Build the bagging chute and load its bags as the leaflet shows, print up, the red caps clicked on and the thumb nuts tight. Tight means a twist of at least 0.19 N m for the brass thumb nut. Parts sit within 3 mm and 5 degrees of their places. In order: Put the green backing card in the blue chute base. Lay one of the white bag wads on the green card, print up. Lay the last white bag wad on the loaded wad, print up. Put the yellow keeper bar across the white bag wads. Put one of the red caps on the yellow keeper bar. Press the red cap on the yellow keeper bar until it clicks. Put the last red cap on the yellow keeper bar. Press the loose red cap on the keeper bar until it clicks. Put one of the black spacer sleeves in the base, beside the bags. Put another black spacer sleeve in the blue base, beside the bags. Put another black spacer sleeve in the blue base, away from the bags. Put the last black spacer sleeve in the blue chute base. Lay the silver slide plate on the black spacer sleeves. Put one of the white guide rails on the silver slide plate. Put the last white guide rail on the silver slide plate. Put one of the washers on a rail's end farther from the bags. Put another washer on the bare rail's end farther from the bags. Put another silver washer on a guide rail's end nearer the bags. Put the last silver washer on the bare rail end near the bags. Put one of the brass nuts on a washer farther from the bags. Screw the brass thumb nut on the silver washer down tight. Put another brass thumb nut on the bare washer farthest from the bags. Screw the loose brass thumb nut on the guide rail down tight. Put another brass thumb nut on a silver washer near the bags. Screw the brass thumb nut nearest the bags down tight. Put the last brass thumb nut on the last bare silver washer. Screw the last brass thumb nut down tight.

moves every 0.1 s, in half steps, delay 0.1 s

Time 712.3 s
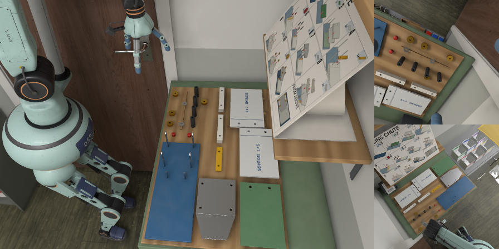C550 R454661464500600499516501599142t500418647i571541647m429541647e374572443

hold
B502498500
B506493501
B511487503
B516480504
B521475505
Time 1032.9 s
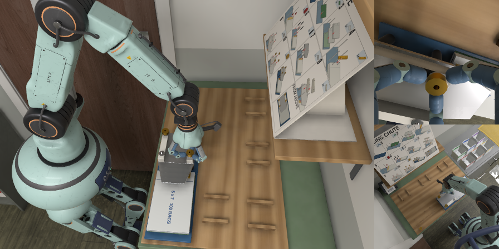C550 R490710393500600499493499400026t500478633i518510632m481510633e432583400

R500500500500390500500i500501500
R500500500500390500500
R500500500500388500500
R500500500500390500500
R500500500500390500500
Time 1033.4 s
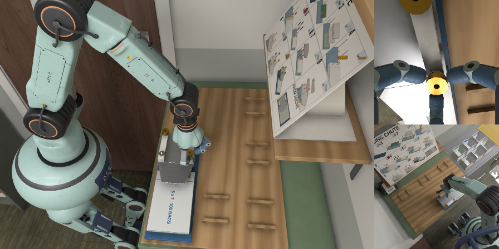C550 R490710393500600499582499443027t500478633i518511632m481511633e432582400

R500500500500390500500
R500500500500388500500
R500500500500388500500
R500500500500390500500
R500500500499390501500
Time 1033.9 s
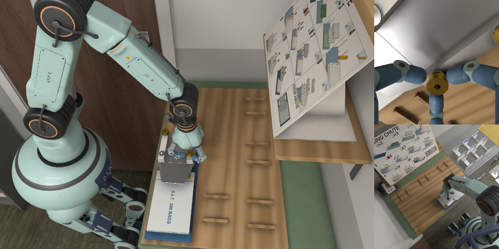C550 R489710393500600500590500543027t500478633i518511632m481511633e432582400

R501500501499390501500
R501500501500388500500
R500500500500390500500
R499500499500390500500
R500500500500390500500
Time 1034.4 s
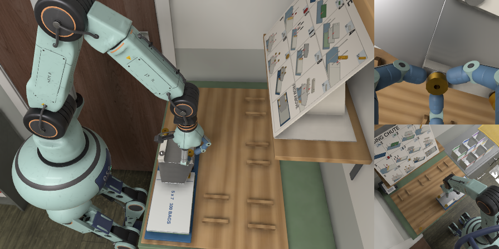C550 R490710393500600500508500600027t500478633i518511632m481511633e432583400

R500500500500388500500
R500500500500388500500
R500500500500390500500
R500500500499392499500
R500500500499398499500t500505500i496497500m505497499
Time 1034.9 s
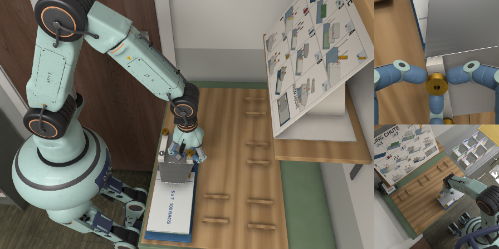C550 R490710393500600499418500557027t500478633i518511632m481511633e432583400

R500500500500442500500
R500500500500492500500t500505500
Rt500500499i499500499m502500499
R500500500500504500500t500501498i496498497m505498497
Ri497498497m504498497
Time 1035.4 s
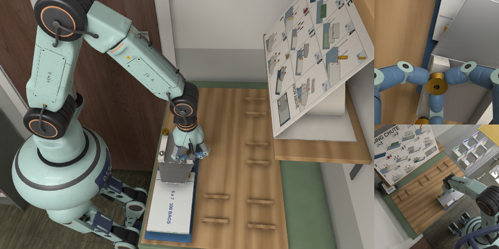C550 R490710393500600499407500537021t500482632i516509632m484509633e432582400

Ri497499498
R500500500500508500500t500502499i496498498m504497497
R500500500500548500500t500505497i492496495m508495495
R499500499500592500500t500508495i488494492m512493492
R499500499500612500500t500509494i487494491m513493491
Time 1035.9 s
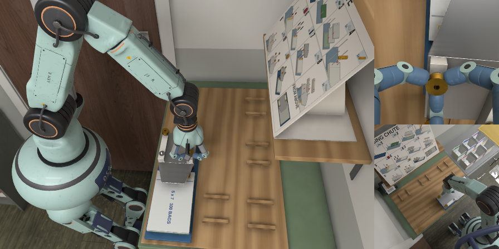C550 R490711393500600499426501567019t500482632i515508632m484508632e432583400

R500498500500616500500t500510494i486493490m514492490
R500498500500614500500t500511493i485492489m516491488
R499498499501616499500i484491488
R499498499501616499500
R500498500500614500500
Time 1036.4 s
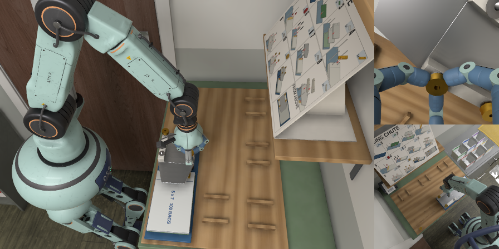C550 R490711393500600499526501597018t500483631i515508631m485508632e432583400

R500498500501602501500
R500498500500588500500
R500498500500584500500
R500498500500582500500t500509494i485493490m513492490
R500498500500572500500t500507496i488495493m510494493
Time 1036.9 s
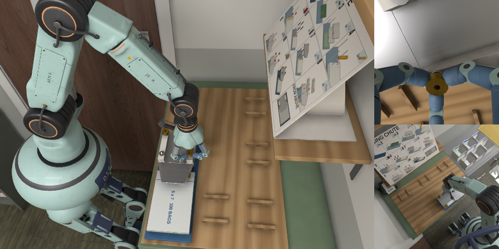C550 R490711393500600499590501543018t500483631i515508631m486508632e432583400

R500498500500562500500
R500498500500556500500
R500500500500554500500t500508495i487495491m511493492
R500500500500554500500t500507496i488495492m510494493
R500498500500556500500
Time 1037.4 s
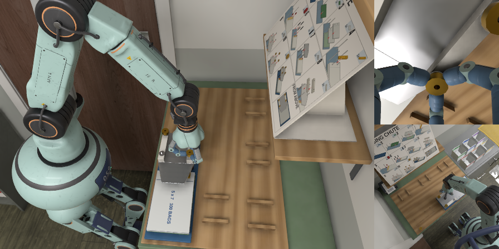C550 R490711393499600499599500490018t500483632i515508632m486508632e433583400

R500498500500556500500
R500500500501556499500
R500500500500554500500
R500498500500554500500
R500498500500556500500
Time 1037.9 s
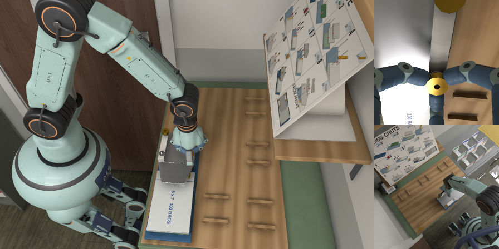C550 R489711393500600500581500442018t500483632i516508632m486509632e432583400

R500500500500556500500t500508495i486495491m510492492
R500500500500556500500t500509494i484495490m512491491
R500498500500556500500t500511493i483494488m513490489
R500498500500554500500i482493488m514490489
R501498499500554500500
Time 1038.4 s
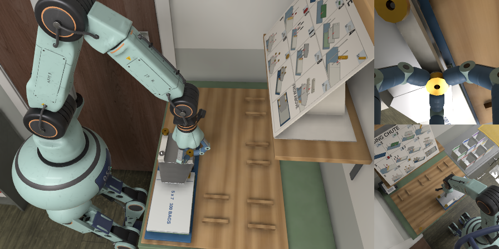C550 R489711393500600500541500409018t500483632i516507632m486508632e432583400

R501498499500556500500
R503498500500554500500
R501498499500540500500
R501498499500526500500i481496488m513488489
R499498499500520500500t500510494i483499490m511488490
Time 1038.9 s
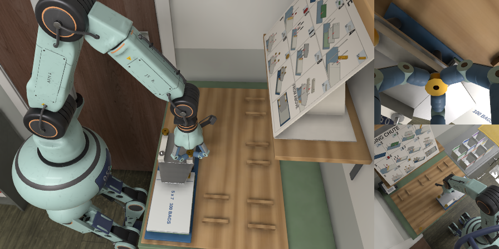C550 R490711393500600500501500400017t500483632i515504631m487510632e432583400

R499498499500518500500t500511493i482499489m513487488
R497498500500518500500m512486488
R497498500500520500500i481500489
R499498499500520500500m512485488
R499498499500518500500
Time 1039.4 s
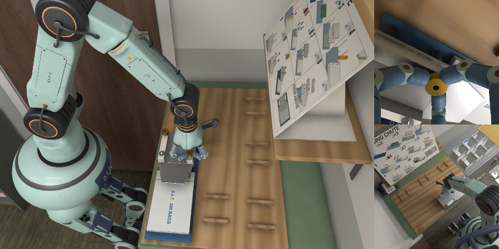C550 R490711393500600500484500401017t500483631i515504631m487511632e433583400

R497498500500518500500
R497498500500520500500i481501489m511484488
R497498500500520500500
R497498500500520500500i480502489m511483488
R497498500500518500500
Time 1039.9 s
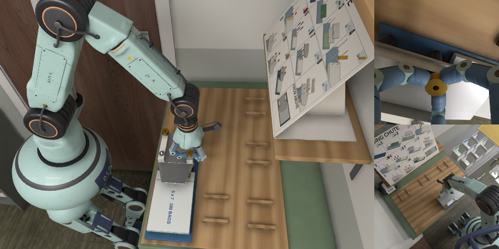C550 R490711393500600500467500406017t500483631i515504631m487510632e433583400

R497498500500518500500
R497498500500520500500i480503488m511482487
R497500500500520500500
R497500500500520500500
R497498500500520500500
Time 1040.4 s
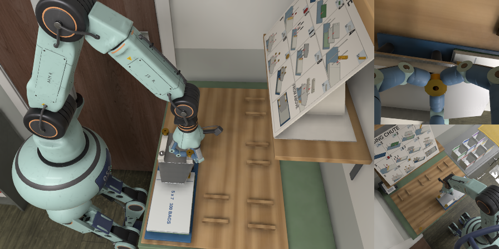C550 R490711393500600500451500413017t500483631i515505631m485509632e433583400

R500500500500500500500
hold
Ri481503489m512483487
hold
hold
Ri482501490m514486488
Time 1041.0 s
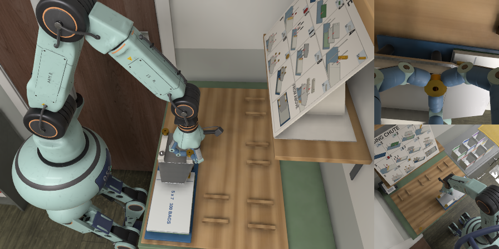C550 R490711393499600500452499412017t500483631i514507631m483508632e433583400

Rt500505497i492499496m507493495
Rt500499500i500499500m501500500
Rt500497500i502501500m498501500
Rt500496500i503503500m496501500
Rt500497500
Rt500498500m498501500
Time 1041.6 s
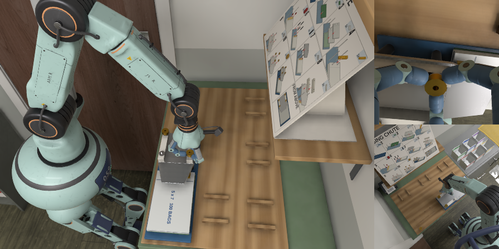C550 R490711393499600500452499413024t500480632i517507631m481510632e433583400

Ri501502500
Rm500501500
R500484500t500497501i503503501m499502500
R500462500
R496452524500486500500
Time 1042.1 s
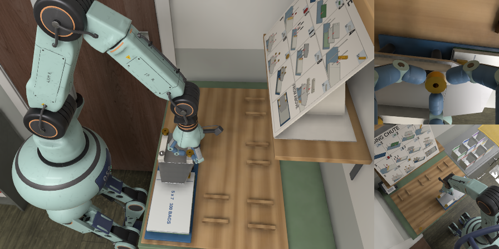C550 R490707393500600500451500413031t500476632i520511632m479512633e430581400

R490456561500464500500
R485480593500444500500
R481510614500430500500
R479528624500424500500
R479536627501422501500
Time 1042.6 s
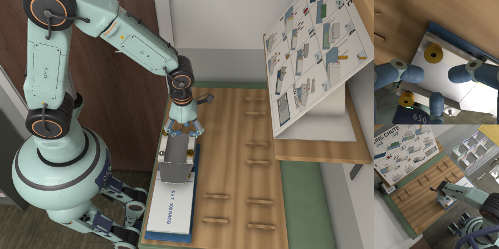C550 R486704418500600499502499400032t500476633i521511632m479512633e426579407

R478538626501422501500
R478538626503424500500
R479538627503422500500
R479536627501422501500
R479538627503422500500
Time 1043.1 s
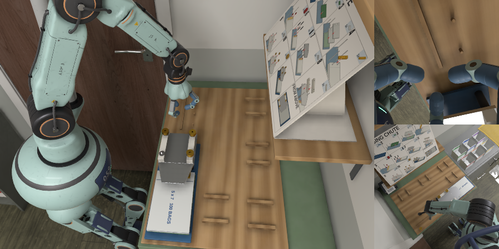C550 R480714452500600498569499427032t500476633i521511632m479512633e433585422

R479538627503424500500
R479536621501426501500
R479536616501428501500
R485538590503444500500
R493540549503470500500
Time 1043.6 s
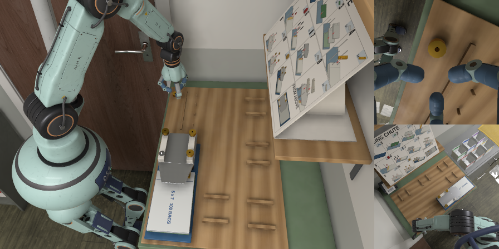C550 R475724483500600498599500484032t500476633i521512632m479512633e439595441

R498530518503488500500
hold
hold
hold
R499504499
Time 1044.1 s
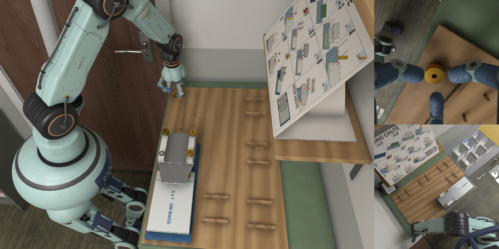C550 R475728485500600500599500490032t500476633i521512632m479512633e440597443

R499508499
R497510500
R497510500
R497512500
R500512500
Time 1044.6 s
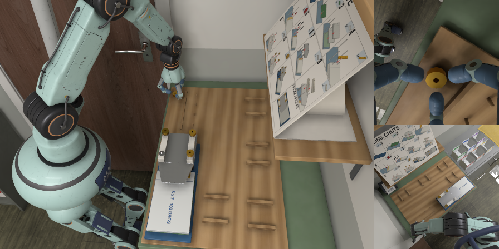C550 R474730485500600500599500489032t500476633i521512632m479512633e441598444

R500512500
R500510500
R500506500
hold
Rt500506500i496498500m504498500
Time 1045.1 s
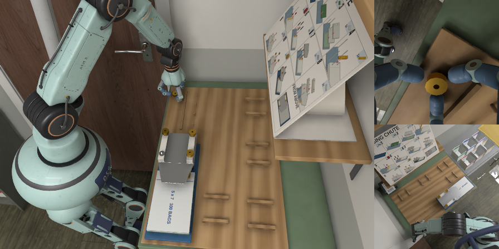C550 R474732485500600500599500489032t500476633i521512632m479512633e442600445

hold
Rt500506500i496498500m504497500
Rt500504500i496498500m504497500
Rt500503500i496498500m504497500
Rt500499499i499500499m501499499
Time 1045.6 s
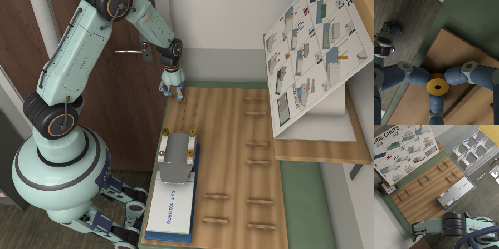C550 R474732485500600500599500489021t500482633i516509633m483509633e442600445

Rt500501498i497498498m504498497
Rt500503497i495497496m506497496
Rm505498497
R500498500m505498497
R500494500
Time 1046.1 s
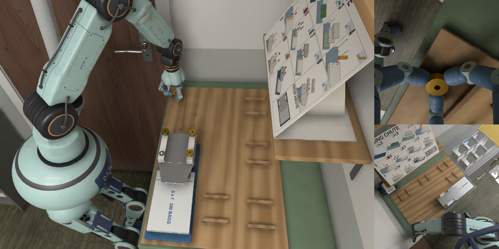C550 R474732485500600500599500489020t500482632i516508632m484509632e442600445

R500492500
R500492500m505497497
R500494500
hold
hold
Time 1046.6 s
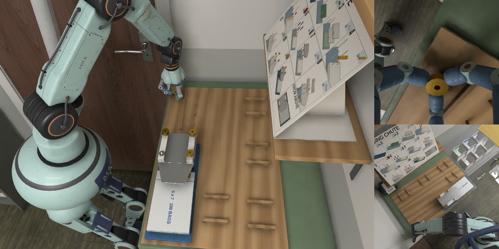C550 R474731485500600500599500489020t500482632i516508632m484508632e441599444

R500478497500498500500
R499454490500490500500
R496434465500468500500
R495428438500444500500
R494442419500426500500
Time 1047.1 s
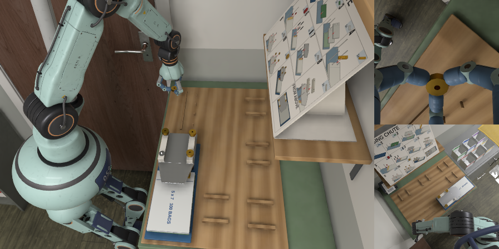C550 R474718478501600500599499513020t500482632i516508632m484508632e435590435

R494464411499418501500
R494478408499414501500
R492482407500414500500
R491482405499412499500
R491482405497412500500
